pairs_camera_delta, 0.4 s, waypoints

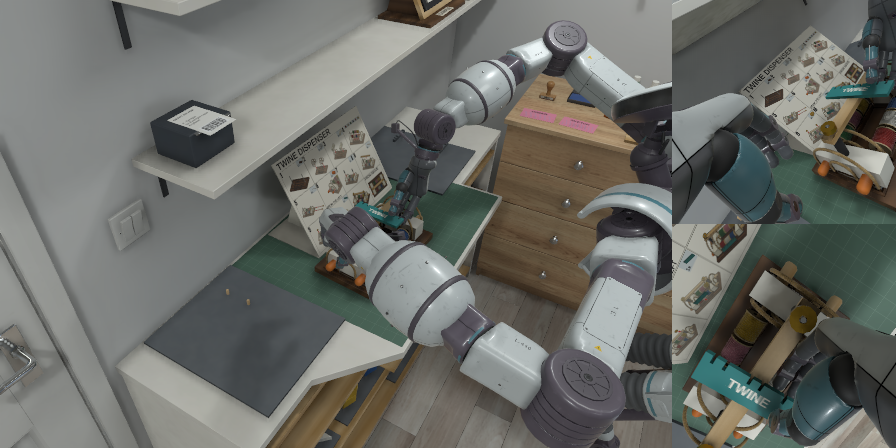R 160 -28 1433, -51 82 -26, 28 44 85, 24, tips 22 36 153, 33 80 155, 9 80 154. L 1 62 1231, -8 61 79, 30 77 -56, 45, tips 21 -25 153, 34 -91 155, 9 -91 154. Base. Camera 1034, -1 -78 -63

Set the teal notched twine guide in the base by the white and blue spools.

R: position x=+0 y=+0 z=+0 grip=-14 thumb thumb_x=+0 thumb_y=+6 thumb_z=+0 index index_x=+0 index_y=-8 index_z=+0 middle middle_x=+0 middle_y=-8 middle_z=+0 | L: position x=+0 y=-1 z=+0 grip=-1 thumb thumb_x=+0 thumb_y=+0 thumb_z=+0 index index_x=+0 index_y=+0 index_z=+0 | base forward=+0 left=+0 turn_left=+0.0
